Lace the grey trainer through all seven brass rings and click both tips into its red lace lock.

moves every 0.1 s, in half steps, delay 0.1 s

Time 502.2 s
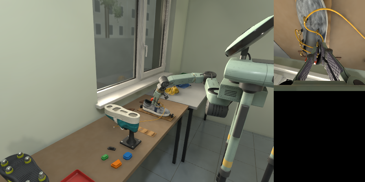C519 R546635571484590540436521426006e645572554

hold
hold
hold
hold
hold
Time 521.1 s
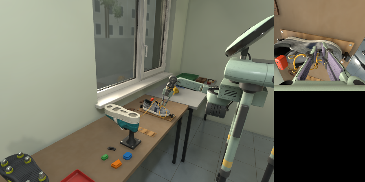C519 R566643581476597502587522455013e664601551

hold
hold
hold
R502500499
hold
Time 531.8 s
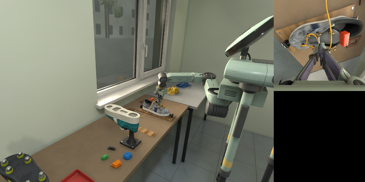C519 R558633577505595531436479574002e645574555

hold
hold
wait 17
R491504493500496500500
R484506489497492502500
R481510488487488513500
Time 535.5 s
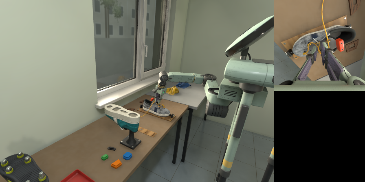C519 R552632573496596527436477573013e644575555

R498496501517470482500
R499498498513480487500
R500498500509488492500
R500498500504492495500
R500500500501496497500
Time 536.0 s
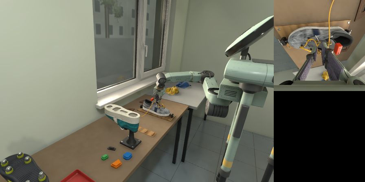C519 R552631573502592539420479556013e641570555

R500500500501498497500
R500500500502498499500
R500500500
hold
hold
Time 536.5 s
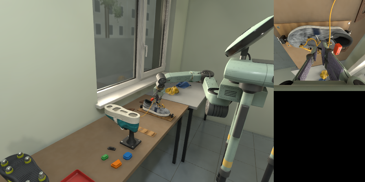C519 R552631573503592540419479554013e640570555

R496504493502492499500
R491508482503484498500
R483516468507470496500
R480522459508458493500
R488522468509454492500
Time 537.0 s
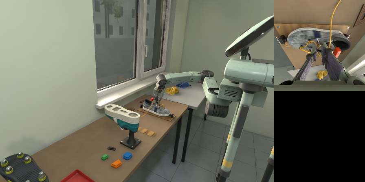C519 R549633568498590543411479540013e639570555

R497518483509456495500e522512501
R503518498507466496500
R501518506503478498500
R495516508
R492510507500498500487
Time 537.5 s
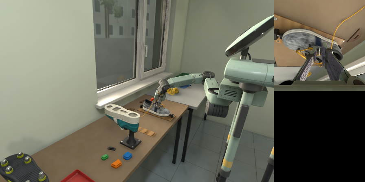C519 R548638566489588546402482510013e643573555

hold
hold
R500502500500500500500
hold
hold
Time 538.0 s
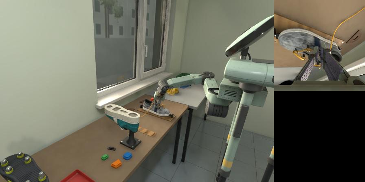C519 R547639566488588546402482510004e642573555

hold
hold
hold
hold
R498496492
R494492483
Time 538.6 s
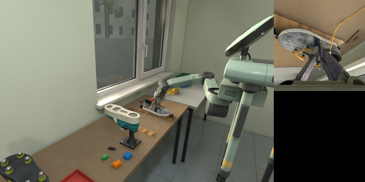C519 R547639566488588546402482510003e642573555

R485494467495502499500
R473502455487504501500
R468526447471510501500
R470548443457516502500
R470556443450518502500
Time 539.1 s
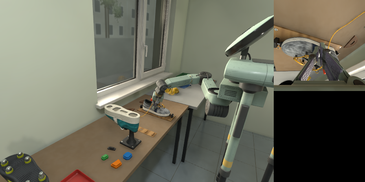C519 R542642556490594534403484518002e635578558

R471556445448520503500
R477550458448520503500
R484546470448520503500
R489540481453518503500
R490536483460516503500
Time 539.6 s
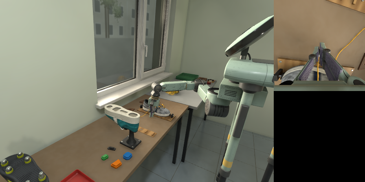C519 R536655546490599490408495540002e632595560

R490528483473510502500
R491520482489504502512
R496510489
hold
R500500500500500500500
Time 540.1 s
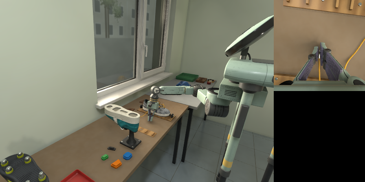C519 R534660542488596476411500546012e632601560

hold
hold
R499502503502500499500
R502500508507500496500
R508496516515500493500
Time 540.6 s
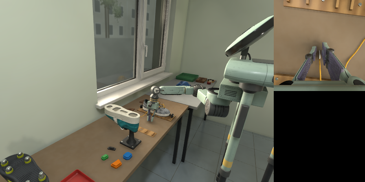C519 R534660542488596476411500546018e632600560

R513490525522500489500
R515486528527500486500
R514488527523500488500
R509492518516500492500
R507496512510500494500
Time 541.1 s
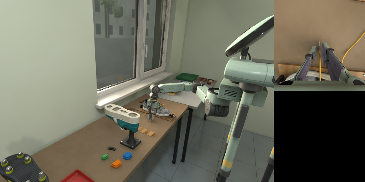C519 R537658548497600495411500546018e629591560

R504498507507500496500
R500498504505500497500
R499498503
hold
R501500502
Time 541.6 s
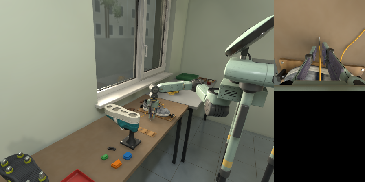C519 R538657550500600500411500546018e627589560

Re503508501
hold
hold
hold
R502508503502492499500
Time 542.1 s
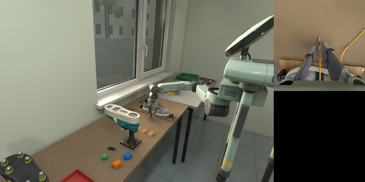C519 R538657550500600499411500546018e628590560

R501514506502486499500
R500520507500486500500
R499522505501492502500
R501516502
R500506500500500500482
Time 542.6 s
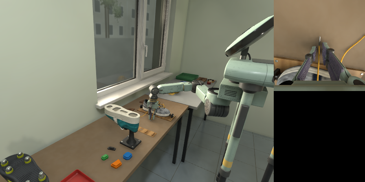C519 R538661551500600500408500538018e628592560

R500504500
R500506500
hold
R500504500
hold
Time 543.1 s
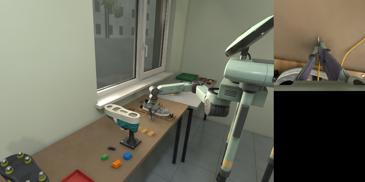C519 R538662551500600500408500539002e628592560

hold
hold
R498492497
R495476491
R489446481500508504500
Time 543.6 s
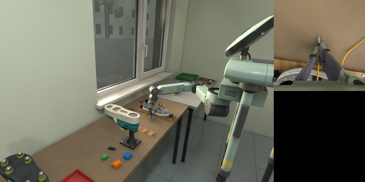C519 R538661551500600500408500539001e627591560

R484420470498518508500
R481396457498536515500
R480378447497554523500
R479368442496562528500
R478366441495564531500
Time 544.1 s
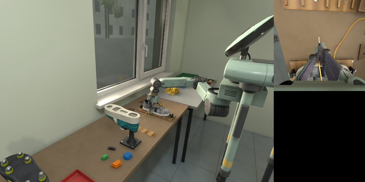C519 R533636540487599501424489564001e630579558

R478366441495564531500
R478364441496566528500
R476362437494566529500e485432479
R477368439494564529500e466456486
R484392458491568528500e462482495
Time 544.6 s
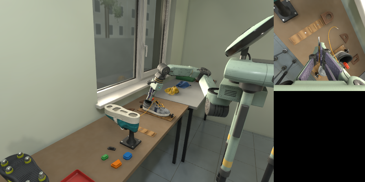C519 R528602526465593513477478595001e630563554

R494430487488572523500e479480492
R509480523481578519500e510486494
R520522553476580514500e535500500
R527544568473580514500
R528550570473580514500
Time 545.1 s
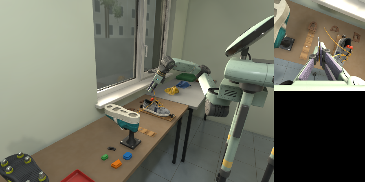C519 R530593529462589525544493590001e633562553

R529546567473578514500
R530546569472580515500
R528546570472580515500
R529546567472578512500
R533548566466576509500
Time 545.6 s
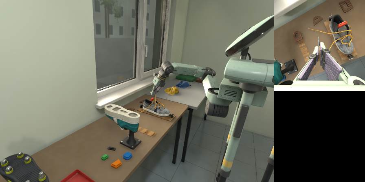C519 R537605547469591528590519538001e643566553

R536548564457568507500
R542548561442552500500e539554507
R544542558432534499500e530562508
R538538563438520498500e516564511
R526536571453512500500
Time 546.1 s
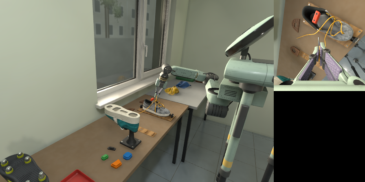C519 R548617563475597495595524481001e650580555

R509536562477504500500
R502536550493502500500
R499532529
R498528515
R498520508
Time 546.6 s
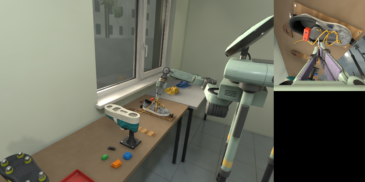C519 R550626576474595481594520474001e648587556

R500512504
R501506502
R500504500
hold
R500502500
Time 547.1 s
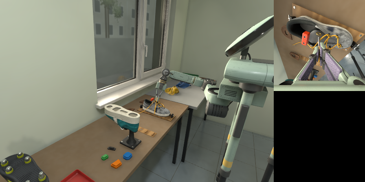C519 R550629576475595481594520474001e648588557

hold
hold
hold
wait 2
R502502511500498500500
R504506519504496500500
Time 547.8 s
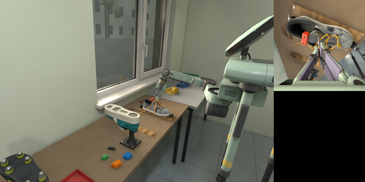C519 R550629577475595481595520474001e648588557

R501510518519502496500
R497512511533510492500
R494510506539522488500
R494510506536532490500
R493506504525544492500
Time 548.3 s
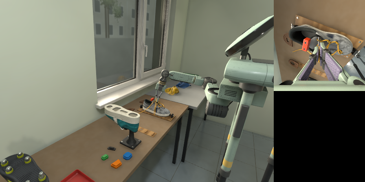C519 R550632580480598505593520470001e649581555

R495502503513554494500
R494500501505558497500
R495500503502558496500e469482502
R496500505502558496500
R498500508503556498500
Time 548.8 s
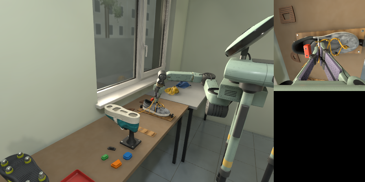C519 R548632581492597521570520432001e641574556

R501500509502542499500
R502500508500530500507
R500500504500516500500
R501500502
hold
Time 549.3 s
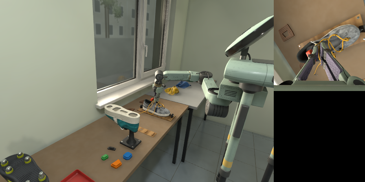C519 R548632583499597523548521415012e638572556

R502498499
R501486497498498501500
R500476496496494505500
R502476499488480512500
R504484502482466520500
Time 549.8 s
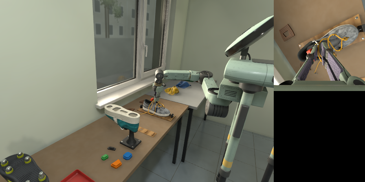C519 R548629582496598521550520416013e641572555

R504492507476458526500
R504494507476456526500
R504496507476458526500
R506496506478462522500
R505498504483470518500
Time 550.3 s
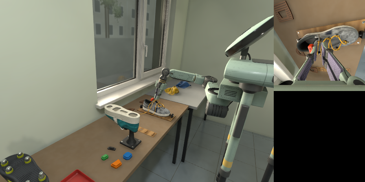C519 R549627583472596495574519435013e650586556

R501498502488480512500
R501500502492488507500
R501500502496492505500
hold
R500498500498498501500
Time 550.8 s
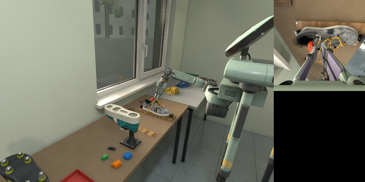C519 R550627584465592483581520445013e651591556

hold
R500500500500498500500
hold
hold
R504504507503494505500
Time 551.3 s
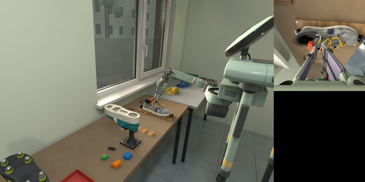C519 R550627584465592482581520446013e650591556

R511506514508488509500
R521512527513478518500
R526516531519468524500
R522522529522462529500
R511522519522464529500
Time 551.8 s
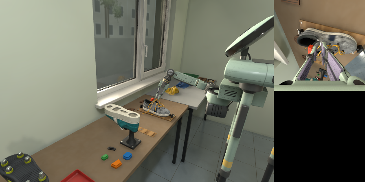C519 R554629589456588485586537464013e658600554

R501522509519470524500
R496520500514478515500
R492520498508486509500
R492518498502494503487
R495512499500500500500
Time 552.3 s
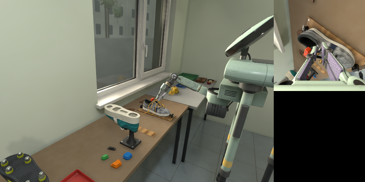C519 R554635591445582485584553488013e660608552

hold
hold
hold
hold
hold
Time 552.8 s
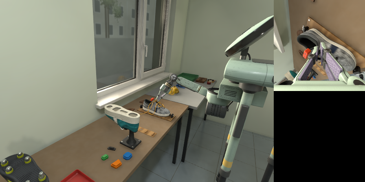C519 R553636591445582486584553488005e660608552

hold
hold
R507496503
R514492512
R525500529503504493500
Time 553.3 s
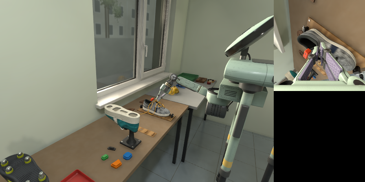C519 R555635592446583486584553488004e660608552

R529512544506510487500
R528538551512518474500
R528558551518526461500e482468509
R527568549522530454500
R526568547523532453500
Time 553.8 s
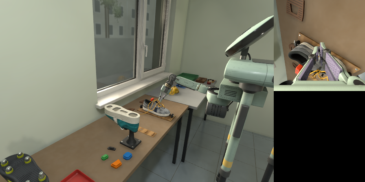C519 R562645604467595503592532477004e657601554

R518558541523530456500
R511548531523530456500
R503540521521530457500
R501534518518526461500
R502528520512518474500
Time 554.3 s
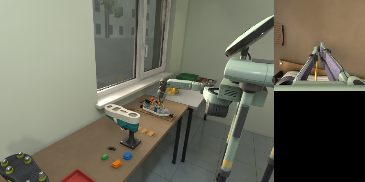C519 R565658612508597523590503457004e642593558

R507520519507508489512
R508510514
hold
hold
hold
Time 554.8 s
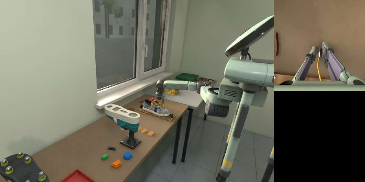C519 R566660615513596526589500454018e638593559

hold
R499502498497500499500
R496500493492500502500
R492496486486500508500
R488492479478500513500
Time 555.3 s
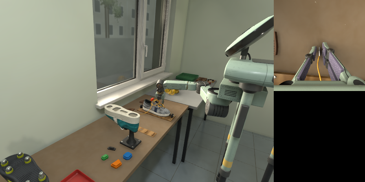C519 R565660613511597521589500454018e638594559

R484488477472500515500
R486490480475498513500
R489492486482498509500
R494494490487500506500
R496498493
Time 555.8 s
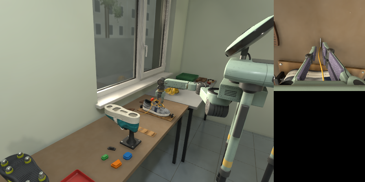C519 R562657609502600503589500454018e638596559

R498500497495500503500
R499500498
hold
R499500498
hold
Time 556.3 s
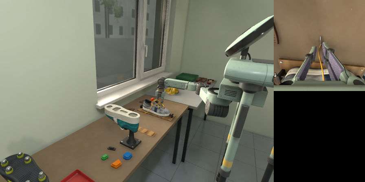C519 R562657608500600500589500454018e638597559

hold
hold
R502506499498498501500
R502514499498496501500
R503520498500494500500
R501520497500494500500
